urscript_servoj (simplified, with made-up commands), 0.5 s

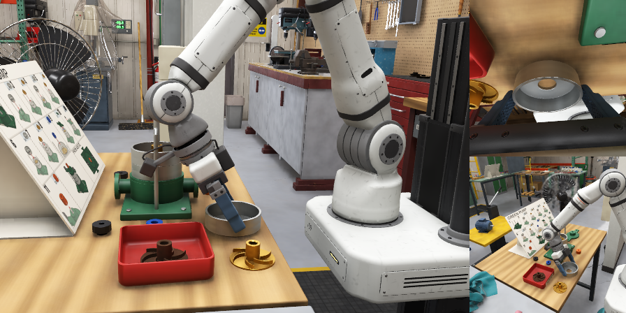R joints -19 21 117 10 70 13, 399 145 29, -50 0 -87, 0 -100 0, 100. Torso joints 370. Camera 516 869 319, -16 -96 -25, -99 15 3
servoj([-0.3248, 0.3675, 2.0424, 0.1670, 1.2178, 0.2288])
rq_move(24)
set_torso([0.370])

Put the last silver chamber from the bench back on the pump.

servoj([-0.3114, 0.2526, 1.9620, 0.1529, 1.4124, 0.2505])
rq_move(47)
